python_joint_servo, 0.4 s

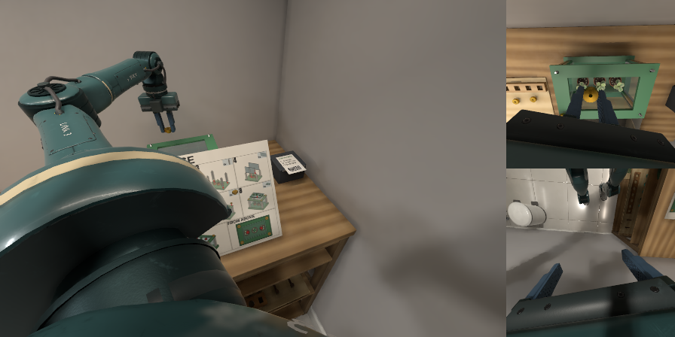R joints 131 39 -94 114 -52 97 -104, 329 -125 383, 0 0 -100, 0 100 0, 110. L joints 64 102 -62 58 -88 95 16, 219 755 225, 0 1 -100, 86 -52 0, 25. Torso joints 481. Base. Head 53 38. Camera 81 69 541, 47 62 -62, 80 -61 0
right.servo_j([2.285, 0.682, -1.638, 1.984, -0.908, 1.698, -1.815])
right.gripper.move(0.110)
left.servo_j([1.120, 1.775, -1.074, 1.006, -1.530, 1.655, 0.281])
left.gripper.move(0.025)
torso.move(0.481)
base.move(0.000, 0.000, 0.000)
head.move(0.920, 0.671)

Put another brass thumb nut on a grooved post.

right.servo_j([2.284, 0.682, -1.639, 1.985, -0.909, 1.696, -1.815])
left.servo_j([1.157, 1.871, -1.157, 1.090, -1.472, 1.636, 0.816])
left.gripper.move(0.000)
